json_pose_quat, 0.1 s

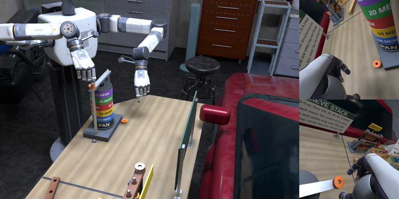R 588 -227 314, 1 0 -100, 99 -13 1, 27, tips 14 17 125, 16 76 125, 6 44 72, -10 40 62, -22 39 57. L 581 58 124, 0 0 -100, -78 63 1, 32, tips 15 -14 124, 15 -79 125, 6 -43 74, -10 -40 66, -21 -39 60. Base. Camera 1562 -798 917, -61 59 -53, 68 73 3
{"right": {"position": [0.588, -0.227, 0.314], "rotation": [0.004, 0.750, 0.661, 0.005], "gripper": 0.027, "thumb": [0.014, 0.017, 0.125], "index": [0.016, 0.076, 0.125], "middle": [0.006, 0.044, 0.072], "ring": [-0.010, 0.040, 0.062], "little": [-0.022, 0.039, 0.057]}, "left": {"position": [0.581, 0.058, 0.124], "rotation": [0.001, 0.431, -0.902, -0.003], "gripper": 0.032, "thumb": [0.015, -0.014, 0.124], "index": [0.015, -0.079, 0.125], "middle": [0.006, -0.043, 0.074], "ring": [-0.010, -0.040, 0.066], "little": [-0.021, -0.039, 0.060]}, "base": [0.000, 0.000, 0.000]}

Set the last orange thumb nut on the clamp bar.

{"right": {"position": [0.588, -0.268, 0.310], "rotation": [0.000, 0.762, 0.647, 0.002], "thumb": [0.015, 0.018, 0.124], "index": [0.016, 0.075, 0.125], "middle": [0.006, 0.044, 0.074], "ring": [-0.010, 0.040, 0.064], "little": [-0.021, 0.039, 0.059]}, "left": {"position": [0.580, 0.026, 0.098], "rotation": [0.001, 0.379, -0.925, -0.002], "gripper": 0.033, "ring": [-0.010, -0.040, 0.065]}}
